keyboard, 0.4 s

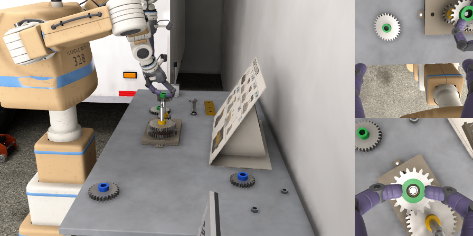R -44 426 1323, 31 84 44, 80 2 -60, 23, tips 0 -21 130, 0 19 130. L -103 308 1436, 0 100 0, -5 0 -100, 126, tips 0 75 146, 0 -74 147. Base. Camera 562, 0 36 93, 100 -1 0

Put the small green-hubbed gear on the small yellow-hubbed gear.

R> f38 x15
